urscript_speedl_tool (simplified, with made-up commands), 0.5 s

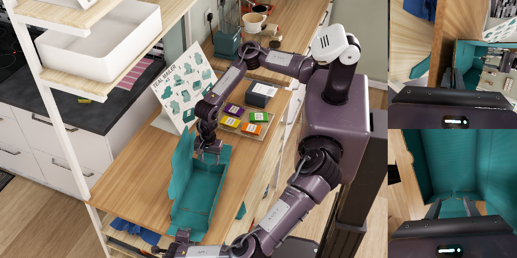R 5 1290 1125, 3 100 -1, -95 3 30, 55. L -89 1352 818, 16 50 85, 13 -87 48, 8. Base. Camera 1374, -3 70 72, 100 5 0

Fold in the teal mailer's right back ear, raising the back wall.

right: speedl(in_tool([0.000, 0.000, 0.000, 0.00, 0.00, 0.00]), a=5)
right: rq_move(122)
left: speedl(in_tool([0.005, -0.003, -0.046, 0.00, 0.00, 0.00]), a=5)
left: rq_move(203)
set_base([0.000, 0.000, 0.000])
